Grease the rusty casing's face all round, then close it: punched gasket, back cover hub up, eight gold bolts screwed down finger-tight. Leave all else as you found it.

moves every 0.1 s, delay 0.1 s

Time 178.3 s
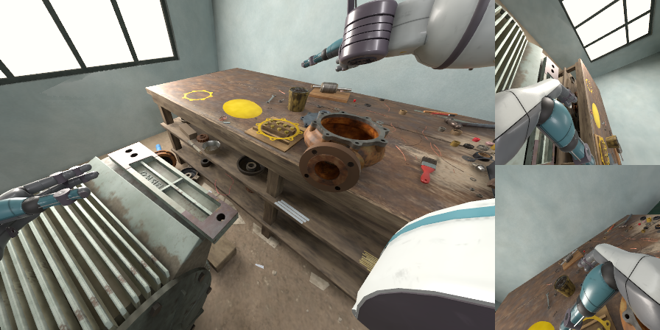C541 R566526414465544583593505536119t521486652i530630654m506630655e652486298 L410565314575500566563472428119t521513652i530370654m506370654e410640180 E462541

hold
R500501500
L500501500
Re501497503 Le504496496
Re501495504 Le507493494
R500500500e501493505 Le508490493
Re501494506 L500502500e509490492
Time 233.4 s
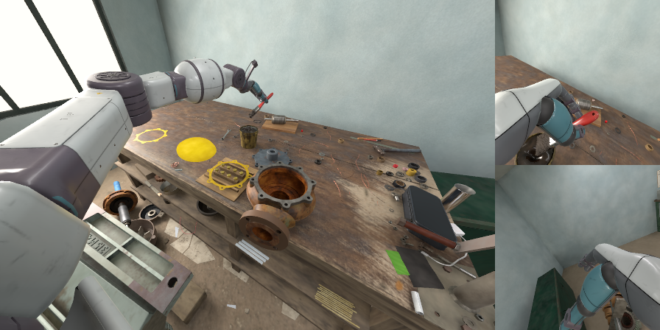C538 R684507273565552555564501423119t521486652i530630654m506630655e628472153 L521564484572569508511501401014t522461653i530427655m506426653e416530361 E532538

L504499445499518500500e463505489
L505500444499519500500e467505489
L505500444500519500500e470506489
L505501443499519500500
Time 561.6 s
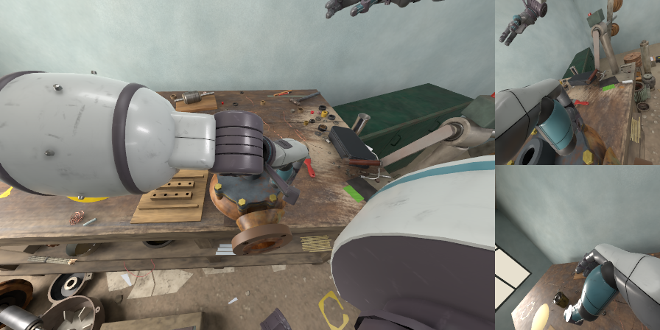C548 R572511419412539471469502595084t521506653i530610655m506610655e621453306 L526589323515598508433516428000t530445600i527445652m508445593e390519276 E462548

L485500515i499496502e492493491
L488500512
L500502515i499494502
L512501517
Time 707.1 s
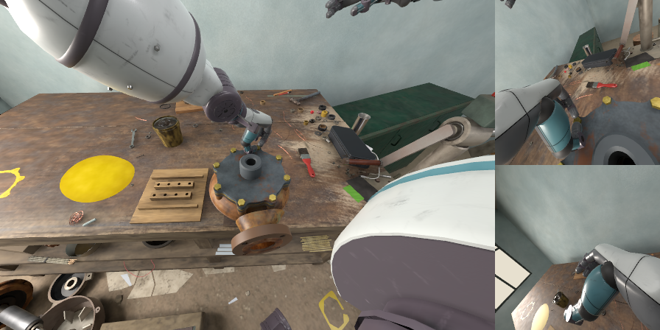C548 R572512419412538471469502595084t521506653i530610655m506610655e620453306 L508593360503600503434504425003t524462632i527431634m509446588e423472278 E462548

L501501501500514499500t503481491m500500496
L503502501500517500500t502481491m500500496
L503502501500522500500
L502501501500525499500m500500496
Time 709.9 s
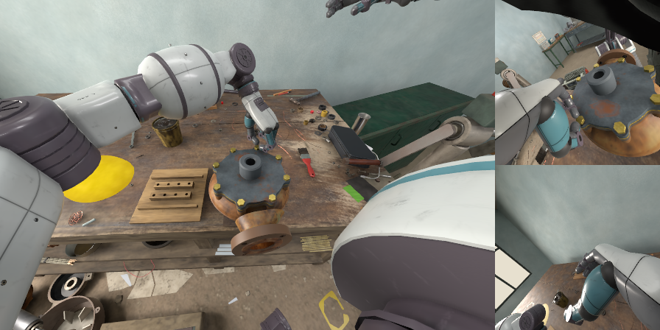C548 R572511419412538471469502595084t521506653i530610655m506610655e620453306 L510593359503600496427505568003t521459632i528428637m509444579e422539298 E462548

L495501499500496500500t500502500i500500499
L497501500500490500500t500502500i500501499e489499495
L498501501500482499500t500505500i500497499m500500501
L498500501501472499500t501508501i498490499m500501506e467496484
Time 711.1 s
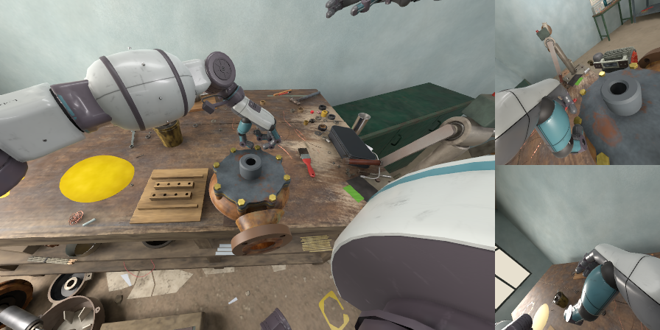C548 R572512419412538471469502595084t521506653i530610655m506610655e621453306 L509593359505600499401505511014t524466633i526418635m508446592e403535287 E462548

Lt500497500i500504500
Lt500496500i501505500
hold
L500500500i501505500
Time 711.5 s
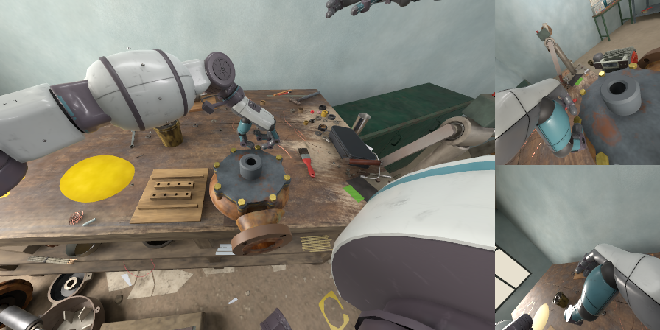C548 R572511419412538471469502595084t521506653i530610655m506610655e621453306 L509593359505600499401505511008t524463633i527422635m508446592e403535288 E462548

Lt500498500i500505500
Li500505500
Lt500497500i500505500
Lt500496500i501505500
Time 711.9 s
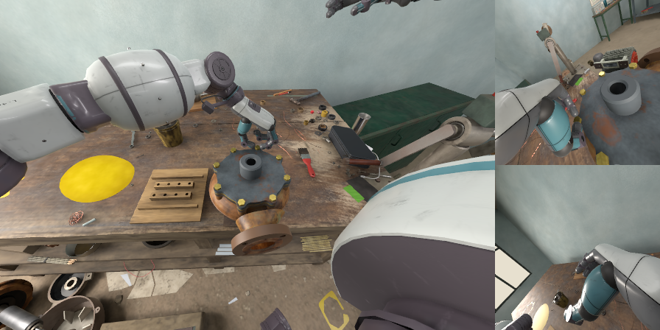C548 R572511419412538471469502595084t521506653i530610655m506610655e621453306 L509593359505600499401505511003t524460634i527427636m508446592e403535288 E462548

Lt500496500i500499500
Lt500494497i501506496m500500499
Lt501492495i502509495m501500497
L500501500500501500500t501495497i501507497m501500496
L501501500500506500500t501494497i502508497m500500496
L501501500500513501500t500493497i501508496m500500497
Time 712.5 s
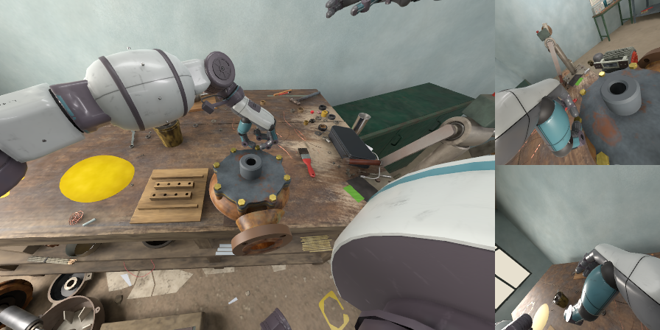C548 R572511419412538471469502595084t521506653i530610655m506610655e621453306 L509593359505600499401505512002t524459633i527428635m509446589e404536288 E462548

L501501500500520501500i501509496m500500497e520506512
L501500500499524501500t500491497
L501500500499525500500
L501501499499525500500t500490496i502510495m500500499e527504515
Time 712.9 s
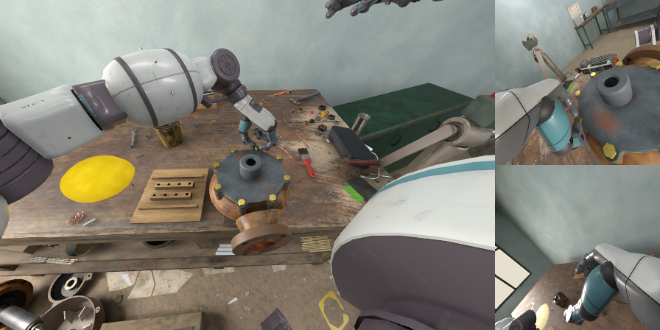C548 R572512419412538471469502595084t521506653i530610655m506610655e621454306 L509593359504600498408505539003t525460633i527428636m509446586e412540293 E462548

L501502499500523501500
L500502499500519501500t500489495i503512494m500499499
L500502500500511501500
Lt500488495i502513493m500500498
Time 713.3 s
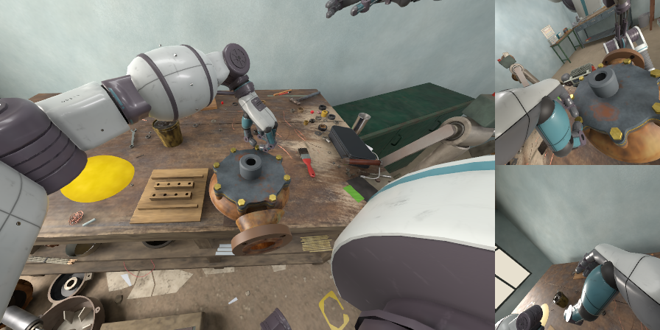C548 R572511419412538471469502595084t521506653i530610655m506610655e621453306 L509592359504600497423505563003t525460633i528427636m509445585e420539297 E462548

hold
Lt500487494i502514492
L499503500
L500500501500500500500t501486493i503515491m500499499
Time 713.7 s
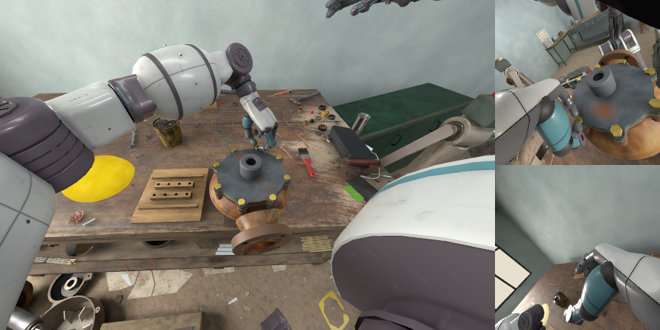C548 R572511419412538471469502595084t521506653i530610655m506610655e621453306 L509592359504600496423505564003t525460633i527427636m509446583e421539297 E462548

hold
Lt501484493i503516491
hold
L500500500
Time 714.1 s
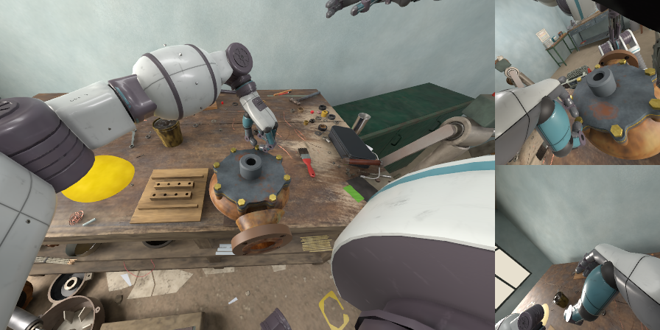C548 R572511419412538471469502595084t521506653i530610655m506610655e621453306 L510592359504600496423505564003t525460634i527427636m509445582e421539297 E462548

Lt501483491i503518489m500500498
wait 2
Lt501487494i502514493
Lt500496498i500504498m500500501
Lt500501500i500499500
hold
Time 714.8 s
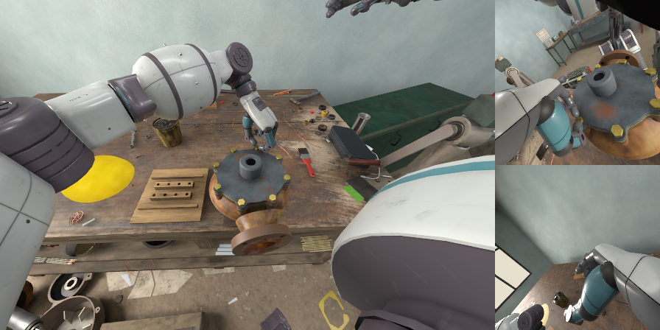C548 R572511419412538471469502595084t521506653i530610655m506610655e621453306 L509592359504600496423505564004t525460634i528427636m509445581e420539297 E462548

Lt500501500i500498500
Lt500502500i500498500
Lt500504500i500496500
Lt500507500i499492500m500501504
Lt499505500m500501507
Lt499502499i498495499m500501508
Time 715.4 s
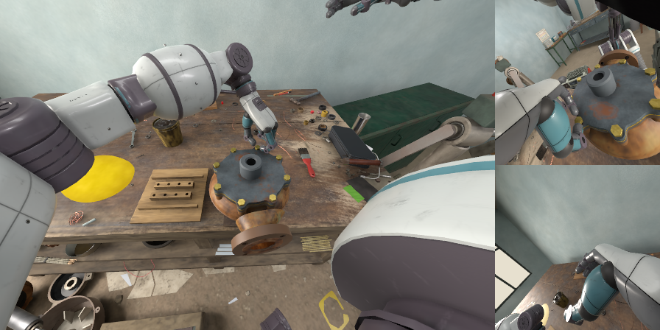C548 R572511419412538471469502595084t521506653i530610655m506610655e621453306 L509592359504600496423505564014t525466634i527419636m509446585e420539297 E462548

Lt499500500m500500507
hold
Lm500500503
L500497500
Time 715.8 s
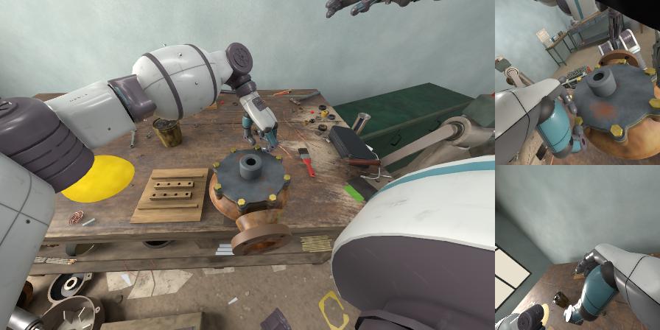C548 R572511419412538471469502595084t521506653i530610655m506610655e621453306 L509592359504600496423505564014t524466634i526417635m509446592e420539297 E462548

L499494500
L499490500
L499488500500498500500
L497489500500488500500e485493493
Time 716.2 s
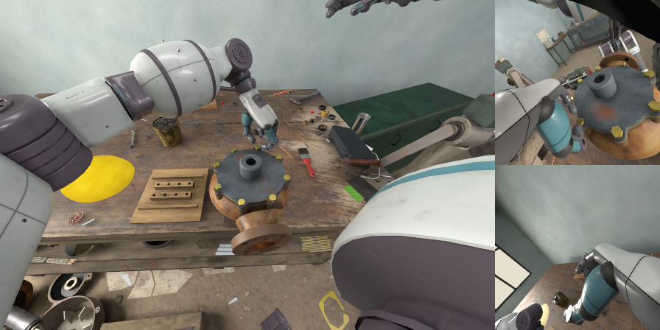C548 R572511419412538471469502595084t521506653i530610655m506610655e621453306 L509589359504600497423505564014t524466634i526417635m509446593e420538297 E462548

L492492499500477500500e470492485
L486495498500466500500e455492476
L481497497501460499500e448489469
L477499496501457499500e445484463
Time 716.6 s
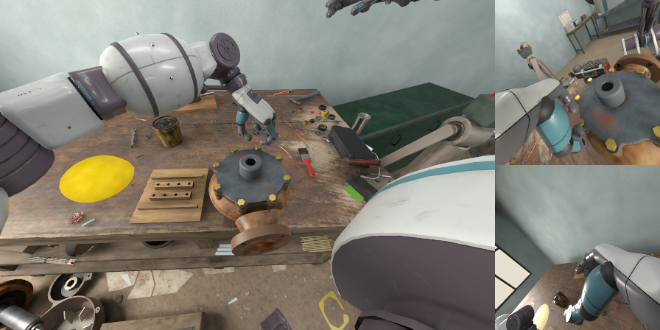C548 R572512419412538471469502595084t521506653i530610655m506610655e621453306 L505587358503600498404504527014t524466634i526417635m509446593e405534289 E462548

L475497496502457498500e448475460
L475500495501456498500e454470460
L475500495501457499500e464458462
L479501495501461499500e476452468
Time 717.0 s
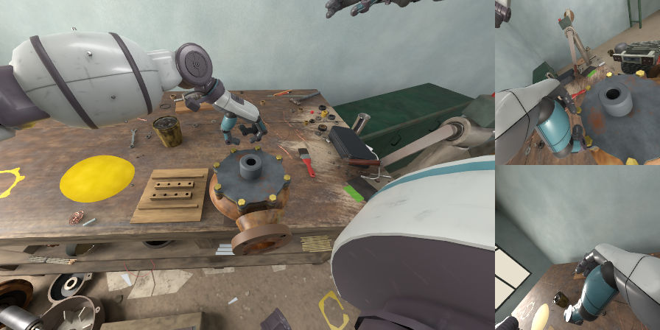C548 R572512419412538471469502595084t521506653i530610655m506610655e621453306 L495586357504600500406503467014t524466634i526417635m509446593e388521274 E462548

L483500496502466499500e488445473
L487503497502469499500e501443481
L489504498501472500500e510444487
L492504498501477500500e510461492
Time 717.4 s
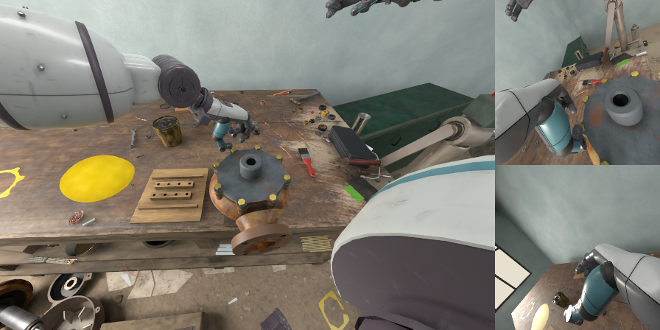C548 R572511419412538471469502595084t521506653i530610655m506610655e621453306 L489587356503600502429504430014t524466634i526417635m509446593e387499266 E462548

L496503499501486500500e505482496
L498502500e502495499
Le501498500
hold
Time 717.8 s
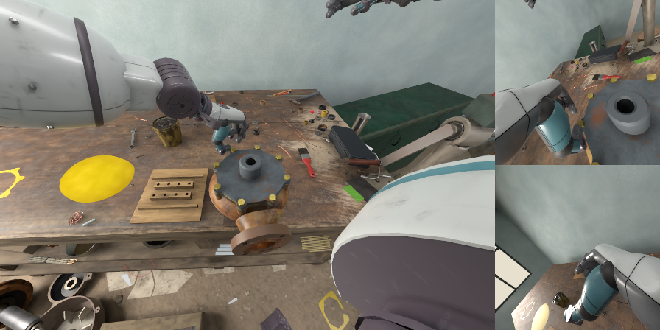C548 R572511419412538471469502595084t521506653i530610655m506610655e621453306 L488588355503600503438505421014t524466634i526417635m509446593e388494265 E462548

hold
hold
hold
L500501500
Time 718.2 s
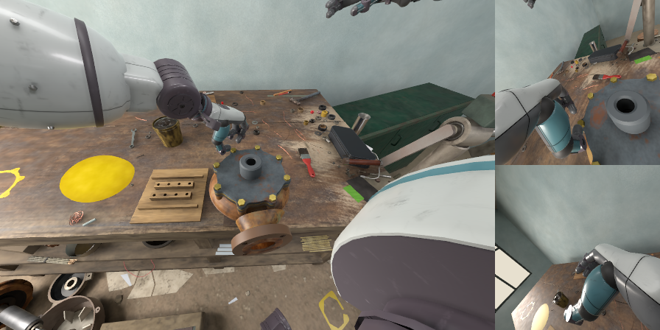C548 R572511419412538471469502595084t521506653i530610655m506610655e621453306 L487588355503600503438505422014t524466634i526417635m509446593e388494265 E462548

L500506501
L500511501
L500514501
L500512500e501504503
L500507500e502500502
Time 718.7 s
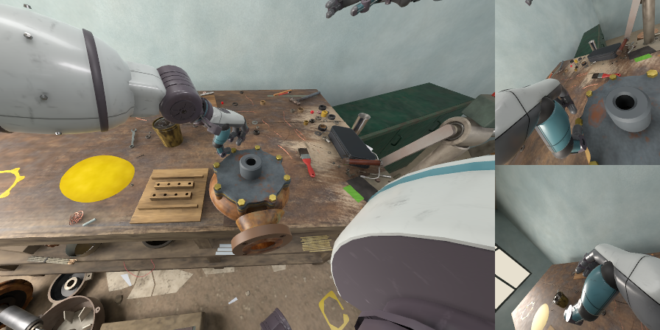C548 R572512419412538471469502595084t521506653i530610655m506610655e621453306 L487592356503600503438504422014t524466634i526417635m509446593e388497266 E462548

hold
hold
hold
Lt500497500i500503500
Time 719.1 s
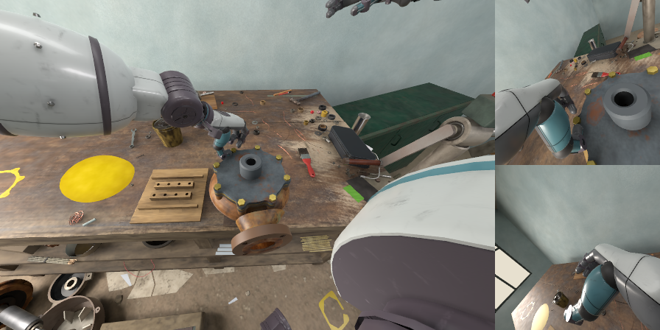C548 R572511419412538471469502595084t521506653i530610655m506610655e621453306 L487593356503600503438505421014t524466634i526417635m509446593e388496267 E462548

Lt500495500i500505500
hold
Li501505500
Lt500501500i501505500
Lt500504500i501505500
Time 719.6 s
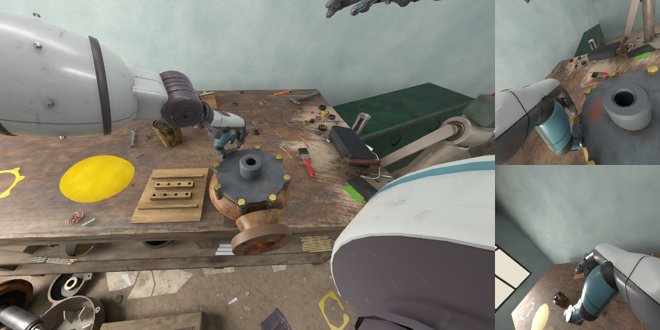C548 R572511419412538471469502595084t521506653i530610655m506610655e621453306 L487593356503600503438505422007t524462634i526423635m509446593e389496267 E462548

Li500505500
Lt500500499i499500500
Lt501491497i501506497m500500498
Lt502483494i503512493m500500496
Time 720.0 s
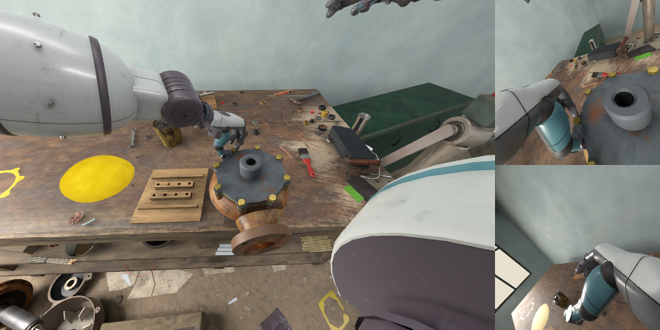C548 R572511419412538471469502595084t521506653i530610655m506610655e621453306 L488593356503600503438505421007t524464633i527427635m509446593e388496267 E462548

Lt502480491i503517490
Lt502482492m500500496
L501501499500505500500t503482492i500518490m500500496
L503501500500514500500t505481491m500500496e490527502
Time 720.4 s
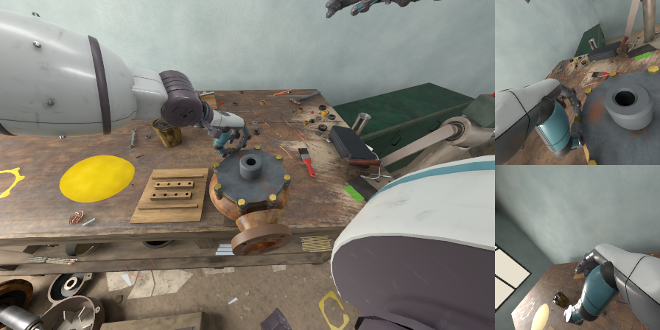C548 R572511419412538471469502595084t521506653i530610655m506610655e621453306 L487593356503600503438505422000t522459632i538431634m509446588e388497266 E462548

L502501501500522500500m500500496e482550502
L500502501499526499500t506481490m500500496
L500502502499528499500
L501502502499528500500m500500496
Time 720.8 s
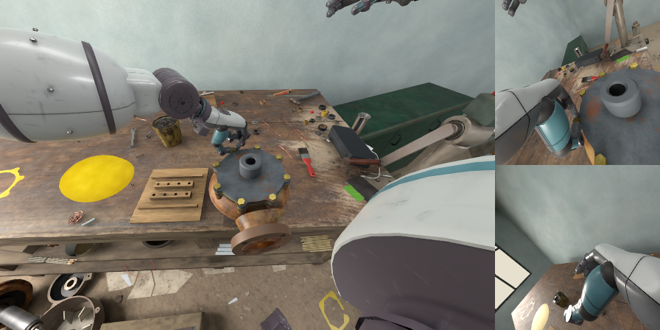C548 R572511419412538471469502595084t521506653i530610655m506610655e621453306 L488592356504600502417505444003t523460633i527429636m509446583e383516268 E462548

L501502501499528500500
L501501501499526500500
L501501501499517499500m500498499
hold
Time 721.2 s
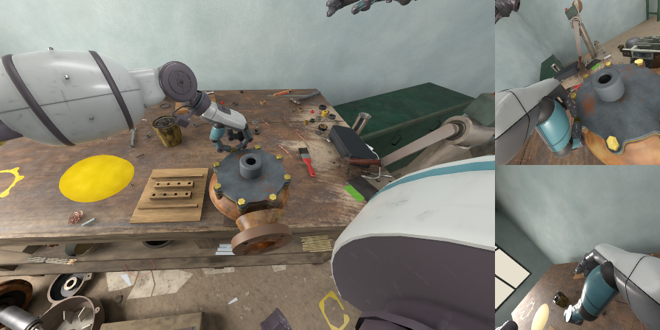C548 R572511419412538471469502595084t521506653i530610655m506610655e621453306 L488592355505600501403505477003t524460633i527429636m509446579e384530272 E462548

L500501501500501500500
hold
hold
L500501501500501500500
